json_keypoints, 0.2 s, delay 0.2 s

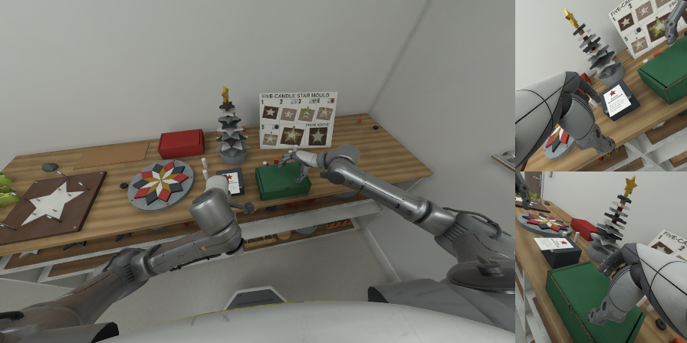R 577 -193 132, 5 36 -93, 78 57 26, 74, tips 11 6 133, 25 96 135, 7 97 135, -12 97 132. L 464 68 177, 19 2 -98, -98 -8 -20, 52, tips 11 -4 134, 16 -97 136, 7 -47 80, -11 -44 71. Base. Head -6 50. Camera 131 -10 697, 64 -7 -77, -11 -99 0
{"right": {"points": [571.3, -236.0, 243.6, 540.4, -220.2, 119.4, 613.8, -166.1, 144.0], "thumb": [11.3, 5.7, 133.5], "index": [24.8, 96.0, 135.2], "middle": [6.8, 96.8, 135.0], "ring": [-11.6, 96.8, 131.5]}, "left": {"points": [440.2, 65.3, 294.2, 428.5, 64.7, 169.5, 498.6, 70.5, 183.5], "thumb": [11.0, -4.2, 134.1], "index": [16.4, -97.0, 135.6], "middle": [6.9, -47.3, 80.4], "ring": [-10.7, -43.6, 71.2]}, "base": [0.0, 0.0, 0.000], "head": [-0.110, 0.872]}

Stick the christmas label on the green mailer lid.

{"right": {"points": [571.3, -235.9, 243.7, 540.3, -220.1, 119.5, 613.9, -165.9, 144.1], "thumb": [11.5, 6.4, 133.5], "index": [24.7, 96.2, 135.2], "middle": [6.9, 96.9, 135.0], "ring": [-11.7, 97.0, 131.5]}, "left": {"points": [448.9, 63.6, 288.8, 459.8, 63.9, 166.8, 506.5, 67.5, 180.8], "thumb": [14.0, -20.5, 134.1], "index": [16.3, -80.5, 135.6], "middle": [6.2, -47.3, 80.3], "ring": [-10.7, -43.6, 71.3]}, "base": [0.1, 0.2, 0.000], "head": [-0.111, 0.870]}
